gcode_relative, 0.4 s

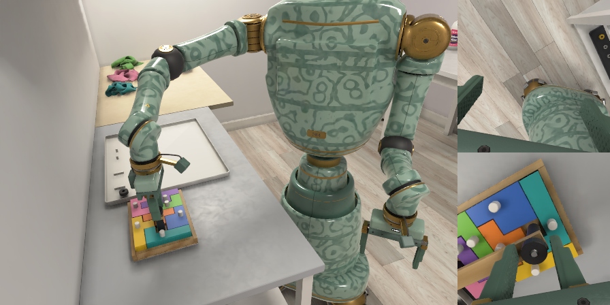R 621 -273 863, 1 0 -100, 86 51 0, 37. L 401 254 709, 0 0 -100, 0 -100 0, 110. Base. Camera 1073 196 1373, -75 -42 -51, -45 89 -7

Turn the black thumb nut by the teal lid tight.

T1 G91 G1 X0.3 Y-0.6 Z-0.4 A0.1 B0.0 C1.4 S21.8
